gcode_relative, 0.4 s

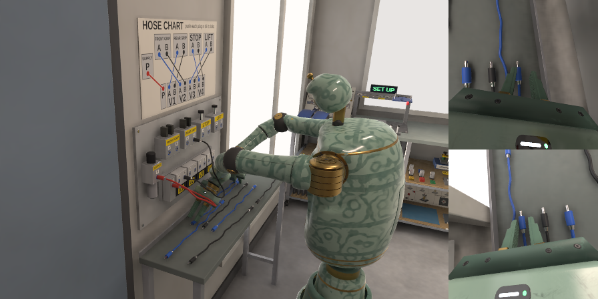R 574 -327 26, 7 -63 -77, -100 -5 -4, 21. L 591 101 27, 27 59 -76, 95 -30 10, 27. Base. Camera -47 1267 773, 38 -87 -32, -91 -41 3

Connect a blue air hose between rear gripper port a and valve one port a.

T1 G91 G1 X0.0 Y0.3 Z-8.4
T2 G91 G1 X-0.6 Y-0.3 Z-10.1 A0.0 B0.0 C0.0 S27.2
